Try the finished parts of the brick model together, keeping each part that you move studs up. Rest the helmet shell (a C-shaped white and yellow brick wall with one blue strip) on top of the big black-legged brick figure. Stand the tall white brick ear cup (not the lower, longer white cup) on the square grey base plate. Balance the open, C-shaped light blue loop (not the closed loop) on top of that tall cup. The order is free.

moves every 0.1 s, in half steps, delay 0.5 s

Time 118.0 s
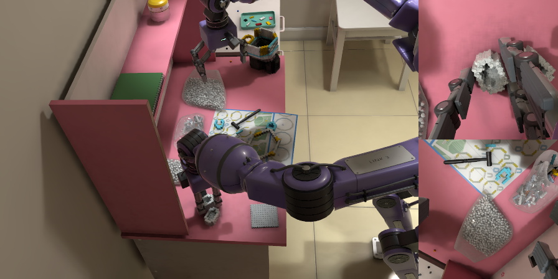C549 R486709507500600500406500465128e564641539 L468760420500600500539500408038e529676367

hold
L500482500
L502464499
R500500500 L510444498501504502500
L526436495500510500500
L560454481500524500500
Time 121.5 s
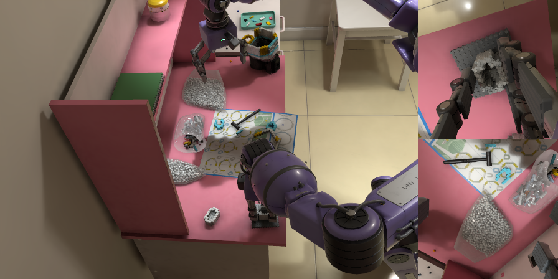C549 R486710506500600500406500465128e564642539 L509759408503600500482500402035e543669337

R487568486499528498460 L503446497
R483586482500536500500 L510434489500500500500
R479604479500540500460 L527426468501500502500e538460463
R477606478501542502460 L541424446e559456442
R481602478501542502460 L551426434e570464437
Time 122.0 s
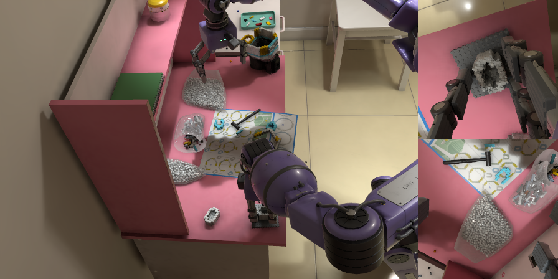C549 R486711506500600500406500467128e563642539 L510757408503600500482500402044e544668337

R482592480499538503460 L554430431500500500500e577470438
R486570484498528501460 L555430433499500503500e583472442
R491546491500520500469 L553430434
R496522495501510502500 L550434437
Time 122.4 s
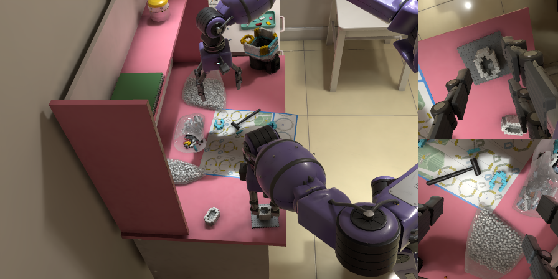C549 R482730502501600500400501492095e557649535 L512743404502600500482500402044e549661332

R497506499 L545442444
L533458458500500500500
L522472472
L511486486
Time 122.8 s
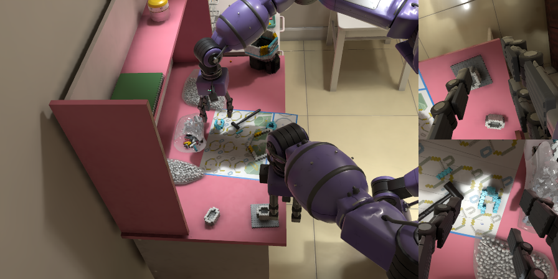C549 R478750498501600500402501520058e550659529 L524727390500600500482500402044e566654317

hold
hold
hold
R500520500
